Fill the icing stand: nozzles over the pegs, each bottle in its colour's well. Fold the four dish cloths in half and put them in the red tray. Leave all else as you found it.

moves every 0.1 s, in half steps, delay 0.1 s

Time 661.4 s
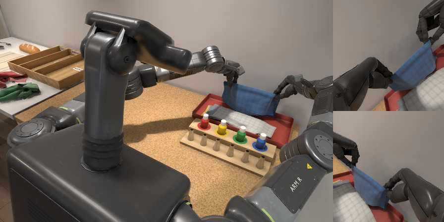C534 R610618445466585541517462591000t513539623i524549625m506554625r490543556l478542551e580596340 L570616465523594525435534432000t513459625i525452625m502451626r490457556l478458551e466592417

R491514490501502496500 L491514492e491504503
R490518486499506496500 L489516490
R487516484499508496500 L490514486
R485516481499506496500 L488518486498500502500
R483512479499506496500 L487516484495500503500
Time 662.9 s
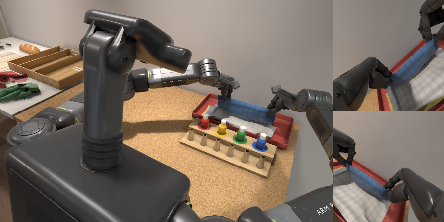C534 R602627433479591535531472591000t513539623i524549625m506554625r490543556l478542551e594597316 L563628456518597519434526429000t513459625i525452625m502451626r490457556l478458551e459597421

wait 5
R496496499
hold
hold
R495500495498502500500 L495500495498498502500
R491504492496504501500 L491502490
R488508486492504501500 L488506486497498504500
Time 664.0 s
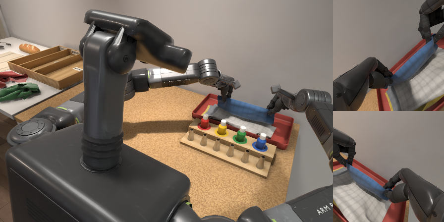C534 R601627432480592534532473591000t512539623i524549625m506554625r490543556l478542551e594597316 L563628455517597518435525429000t513459625i525452625m502451626r490457556l478458551e460597421

R487512484490504500500 L483510483495496503500
R485516479490506498500 L481514479495494505500
R484518477490506498500e504488490 L481518479493494505500
R482520475488506498500 L481520479493496507500
R482518477488506498500 L481522479493496507500e496502501
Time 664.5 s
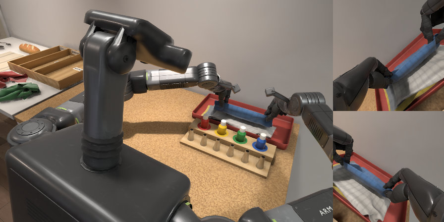C534 R598632427481594528536480591000t512539623i524549625m506554625r490543556l478542551e595595313 L559632450513598515437519425000t513459625i525452625m502451626r490457556l478458551e458598421

R481520479490506498500 L481520479493496505500
R483518479492506499500 L485518481495494503500
R485516481494504497500 L487518484
R488512486496504497500 L490516486
R491508490498504498500 L491510490
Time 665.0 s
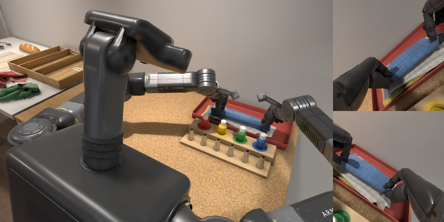C534 R595637422484596522540486591000t512539623i524549625m506554625r490543556l478542551e596594310 L556638445509599511439514422000t513459625i525452625m502451626r490457556l478458551e457599422

R493506493 L495506493
R495502495
L496500497
hold
hold
hold
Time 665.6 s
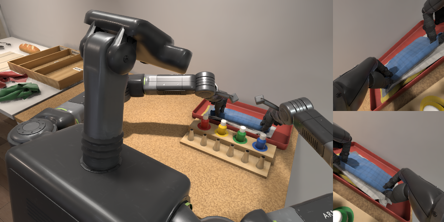C534 R594639421485597521541486590000t512539623i524549625m506554625r490543556l478542551e596594309 L555639444509599511439514422000t513459625i525452625m502451626r490457556l478458551e456600422

R498498502 L500498502
R499498504t504515495i497490496m500494497 L501500504i495509496m504510494
R501500504t504510497i498495498m500497498r499499502l500499501 L501500504t503483494i497504498m504506496r500501502l500500501
Rt503504499i500504501m500500499r500499503l501498505 L499500504t502492497i498501499m502503498r500501503l500501503
Rt502494501i500512501m500508501r500498508l500499506 Lt500504499i500492501m499493499r500502508l501503506
Rt503492501i500514501m500509501r500499505l501498507 L496498497t501510499i500485501m499488499r500501505l501502506
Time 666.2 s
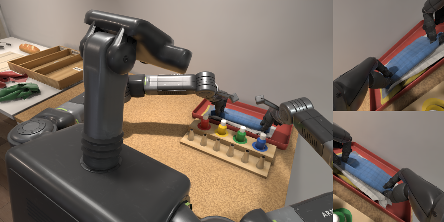C534 R595639422485597521541486590000t513539624i524549625m506554625r490542558l478541552e596594310 L556640445508599511439514422000t514460626i524451625m507449626r490458558l478459552e456601422

R495496495t502491501i500513500 L495496495t502510498i500484499m499487499
R493494493t500496500i499506499m500502500r500500502 L493494493t501507499i500491498m500493500r500500502
R491490490t500499500i500501499l500500501 L491490490t500502500i500498499m500499500l500500502
R492488488r500500502 L490486488t500499501r500500502
R492484488i500499500r500500502 L489484490r500500502
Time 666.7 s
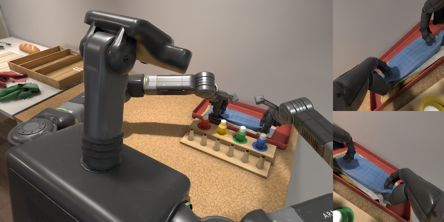C534 R594639421485597521541486590017t515531624i524563625m506563625r490540564l479539559e597594309 L555639444509599511439514422018t515470624i524436625m506436625r490460564l478461559e456600422

R491480490t500499500i500501500m500502500 L491482492t500501500i500499500m500499500
R493476493 L493476493
R495474493t500498500i500503500m500502500 L493472495t500503500i500497501m500497501
R497466493t500496500i500504500m500503500 L492466497t500504500i500496500m500496500
R499460496t500497500i500502500m500502500 L494462499t500503500i500497500m500497500
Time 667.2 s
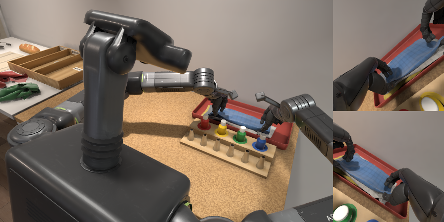C534 R593634418485597521541486590020t515530624i524564625m506565625r490540566l479539560e597592307 L553634442509599511439514422020t515471624i524436625m506436625r490460566l478461560e455598423

R500456500t500495500i500505500m500505500 L498456502t500505500i500495500m500495500e502474498
R502456502t500498500i500502500m500502500e496482510 L499456504t500502500i500498500m500498500
R503460505t500495500i500505500m500505500e495478507 L499460506t500504500i500496500m500496500
R503466505 L499466506t500503500i500497500
R500478502 L499480504
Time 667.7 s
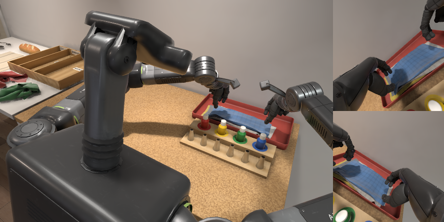C534 R594624418485597521541486590030t515524624i524570625m507570625r490540566l479539560e597588307 L553624443509599511439514422031t515476624i524430625m506430625r490460566l478461560e455592423

Rt500499500 L498492502
hold
hold
hold
R496490497 L494488501
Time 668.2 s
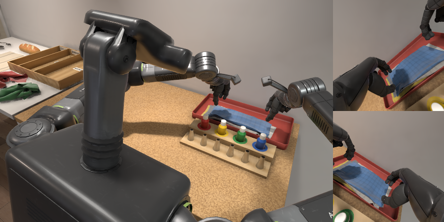C534 R594622419485597521541486590036t515521624i524572625m507572625r490540566l479539560e596587308 L554622444509599511439514422035t515478624i524428625m506428625r490460566l478461560e455591422

R499482496500500498500 L490476500
R501472492501500496500 L486464502500502498500
R502466490 L480458501500504498500
R500460486501500496500 L471454503500504498500
R501460480501498494500t500497500i500502500m500502500 L461452504502504498500t500503500i500498500m500498500
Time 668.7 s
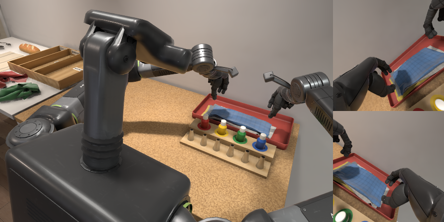C534 R595616417487597522541485590036t515521624i524572625m507572625r490540566l479539560e596585307 L551615444510599511437515423035t515478624i524428625m506428625r490460566l478461560e453589423

R505458470501498492500t500492500i500508500m500508500 L447454501502504498500t500508500i500492500m500492500
R505458460501500492500t500498500i500502500m500502500 L433462501502504498500t500502500i500498500m500498500
R506462452501500492500t500495500i500505500m500505500 L425472502503504496500t500505500i500495500m500495500e426494516
R505470444501500492500t500498500i500502500m500502500 L419480501503504496500t500502500i500498500m500498500
R506478440499498492500t500492500i500507500m500507500 L419486499502506498500t500508500i500493500m500492500
